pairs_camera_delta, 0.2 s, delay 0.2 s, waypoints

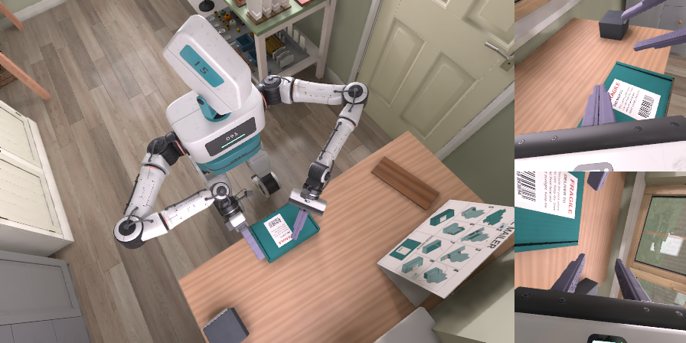R 4 287 981, 52 85 11, 19 2 -98, 63. L 141 238 1035, -28 91 30, -90 -36 25, 0. Base. Camera 1954, -9 -40 -91

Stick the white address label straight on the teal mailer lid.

R: position x=-16 y=+14 z=-25 rotation rx=+0.0 ry=-0.1 rz=+0.0 grip=+62 | L: position x=+69 y=-73 z=-10 rotation rx=+0.2 ry=-0.1 rz=+0.1 grip=+73 | base forward=+0 left=+0 turn_left=+0.0
